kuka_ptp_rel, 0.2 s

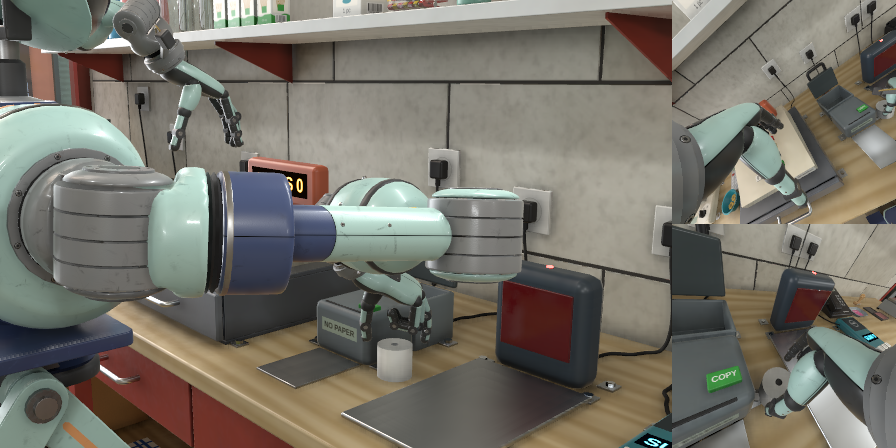R joints 86 26 -97 110 -133 98 -45, 557 -72 67, 18 18 -97, 70 -71 -1, 49, tips 15 3 125, 15 90 126, 6 44 74, -10 40 66. L joints -5 129 36 128 105 -63 59, 428 242 346, 0 0 -100, -100 0 0, 96, tips 15 12 123, 21 -106 124, 4 -106 125, -13 -107 122. Torso joints 393. Camera -199 -802 448, 64 74 -20, 75 -66 0

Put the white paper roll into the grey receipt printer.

R: PTP_REL {A1 -1.24, A2 -0.28, A3 -1.01, A4 -0.68, A5 -1.46, A6 -0.97, A7 0.60}
R: GRIP(48.6)
R: SET_thumb({thumb_x 0.0, thumb_y -4.8, thumb_z 0.1})
R: SET_index({index_x 0.0, index_y 5.6, index_z 0.1})
R: SET_middle({middle_x 0.0, middle_y 0.0, middle_z 1.0})
L: PTP_REL {A1 0.06, A2 -0.05, A3 -0.01, A4 0.05, A5 0.00, A6 -0.03, A7 0.00}
